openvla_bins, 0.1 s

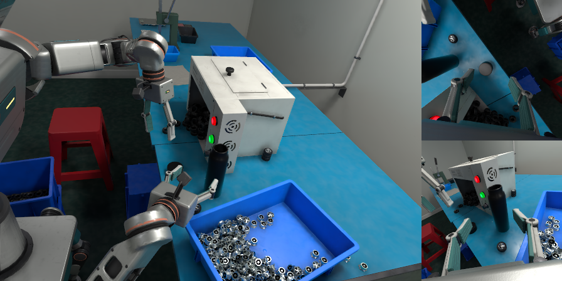R -42 104 804, 31 -29 91, 92 33 -21, 98. L -166 -32 938, 0 84 54, -83 -30 47, 83. Camera 1491, 13 -79 -60

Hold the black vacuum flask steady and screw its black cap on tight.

131 128 133 127 132 129 173 134 138 136 133 115 124 147
